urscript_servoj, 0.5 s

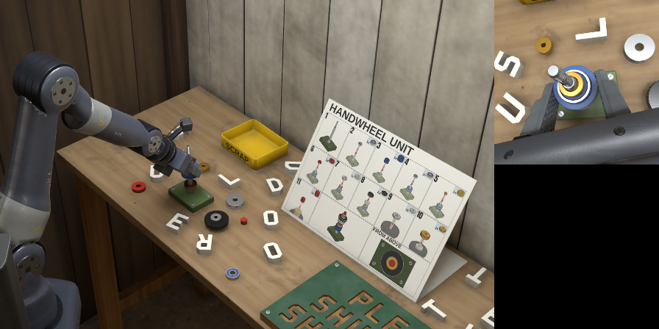R joints 44 30 103 -1 7 0, 437 -362 918, 46 -44 -77, -69 -72 0, 43. Torso joints 458. Base. Camera -1140 -375 2153, 79 -6 -61, -8 -100 0
servoj([0.7653, 0.5267, 1.8032, -0.0089, 0.1192, 0.0072])
rq_move(156)
set_torso([0.458])
set_base([0.000, 0.000, 0.0000])

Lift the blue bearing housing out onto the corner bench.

servoj([0.7645, 0.3544, 1.7084, 0.0011, 0.3835, -0.0009])
rq_move(178)
